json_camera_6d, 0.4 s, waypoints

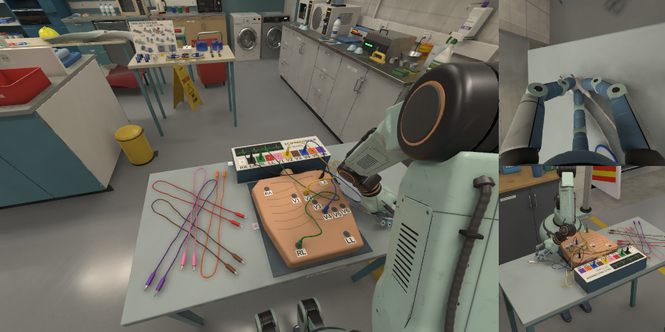R 469 174 614, 66 68 33, -66 31 68, 11, tips 0 -20 147, 11 2 145, -10 0 145. Base. Head -13 46. Camera 587, 0 -70 -72
{"arm": {"position": [0.469, 0.174, 0.614], "rotation": [-0.356, 0.667, -0.654, -0.663, 0.313, 0.680], "gripper": 0.011, "thumb": [0.000, -0.020, 0.147], "index": [0.011, 0.002, 0.145], "middle": [-0.010, 0.000, 0.145]}, "base": [0.000, 0.000, 0.000], "head": [-0.225, 0.799]}

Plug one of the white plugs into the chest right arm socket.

{"arm": {"position": [0.445, 0.032, 0.644], "rotation": [-0.616, 0.567, -0.547, -0.708, -0.094, 0.700], "gripper": 0.000, "thumb": [0.000, -0.020, 0.147], "index": [-0.005, 0.000, 0.138], "middle": [0.005, -0.001, 0.137]}, "base": [0.000, 0.000, 0.000], "head": [-0.223, 0.799]}
